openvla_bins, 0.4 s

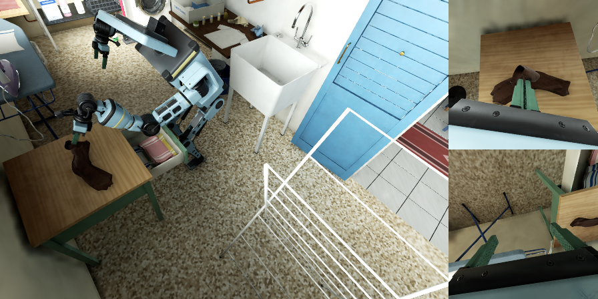R -754 -532 1337, -41 72 56, 63 67 -41, 110. L -692 -41 1021, -53 75 40, -40 -64 66, 2. Base. Camera 1806, 10 -58 -81

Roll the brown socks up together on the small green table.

128 128 128 128 128 128 255 120 126 143 127 130 130 7 128 128 128
